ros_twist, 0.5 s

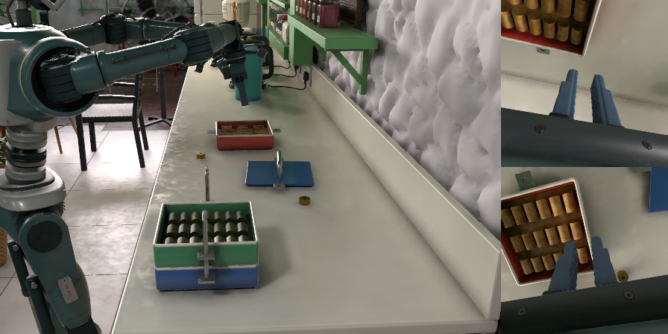R 607 -120 160, 17 -10 -98, -49 -87 0, 18. L 693 32 163, 45 -26 -85, 50 87 0, 18. Base. Camera -277 -1491 534, 52 78 -34, 83 -55 0

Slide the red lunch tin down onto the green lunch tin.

right_twist: {linear: {x: 0.002, y: -0.002, z: -0.129}, angular: {x: 0.00, y: 0.00, z: 0.00}}
right_gripper: {position: 0.018}
left_twist: {linear: {x: 0.001, y: -0.001, z: -0.129}, angular: {x: 0.02, y: -0.01, z: 0.00}}
left_gripper: {position: 0.018}
cmd_vel: {linear: {x: 0.000, y: 0.000}, angular: {z: 0.000}}
